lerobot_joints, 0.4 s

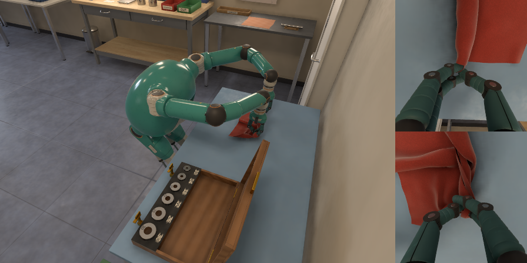R joints 130 45 -90 83 105 -82 67, 559 -32 30, -1 2 -100, 100 -4 -1, 0, tips 0 0 143, 12 -7 143, -12 5 148. L joints 119 66 -79 94 -81 88 -127, 562 189 29, -1 -1 -100, -100 2 0, 0, tips 0 4 143, 12 -3 147, -12 2 143. Torso joints 323. Base. Camera 651 -1062 931, -29 68 -67, 92 39 0
{"right_j1.pos": 130.0, "right_j2.pos": 44.6, "right_j3.pos": -89.6, "right_j4.pos": 83.3, "right_j5.pos": 105.0, "right_j6.pos": -81.8, "right_j7.pos": 67.1, "right_grip.pos": 0, "right_thumb_x.pos": 0.0, "right_thumb_y.pos": 0.4, "right_thumb_z.pos": 142.7, "right_index_x.pos": 11.5, "right_index_y.pos": -7.5, "right_index_z.pos": 142.7, "right_middle_x.pos": -11.5, "right_middle_y.pos": 5.4, "right_middle_z.pos": 147.6, "left_j1.pos": 118.8, "left_j2.pos": 66.4, "left_j3.pos": -79.3, "left_j4.pos": 93.9, "left_j5.pos": -81.1, "left_j6.pos": 87.5, "left_j7.pos": -127.0, "left_grip.pos": 0, "left_thumb_x.pos": 0.0, "left_thumb_y.pos": 3.5, "left_thumb_z.pos": 143.5, "left_index_x.pos": 11.5, "left_index_y.pos": -3.2, "left_index_z.pos": 146.7, "left_middle_x.pos": -11.5, "left_middle_y.pos": 2.1, "left_middle_z.pos": 143.4, "t1.pos": 323.0, "forward.pos": 0.0, "left.pos": 0.0, "turn_left.pos": 0.0}

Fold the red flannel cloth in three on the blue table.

{"right_j1.pos": 129.8, "right_j2.pos": 44.4, "right_j3.pos": -89.7, "right_j4.pos": 83.0, "right_j5.pos": 104.5, "right_j6.pos": -81.5, "right_j7.pos": 66.8, "right_grip.pos": 0, "right_thumb_x.pos": 0.0, "right_thumb_y.pos": 17.9, "right_thumb_z.pos": 130.2, "right_index_x.pos": 11.5, "right_index_y.pos": -14.7, "right_index_z.pos": 136.8, "right_middle_x.pos": -11.5, "right_middle_y.pos": -13.6, "right_middle_z.pos": 136.4, "left_j1.pos": 118.6, "left_j2.pos": 66.3, "left_j3.pos": -79.4, "left_j4.pos": 93.6, "left_j5.pos": -81.6, "left_j6.pos": 87.2, "left_j7.pos": -127.3, "left_grip.pos": 0, "left_thumb_x.pos": 0.0, "left_thumb_y.pos": -23.6, "left_thumb_z.pos": 124.0, "left_index_x.pos": 11.5, "left_index_y.pos": 23.0, "left_index_z.pos": 130.3, "left_middle_x.pos": -11.5, "left_middle_y.pos": 19.6, "left_middle_z.pos": 131.6, "t1.pos": 323.1, "forward.pos": 0.2, "left.pos": 0.1, "turn_left.pos": 0.0}
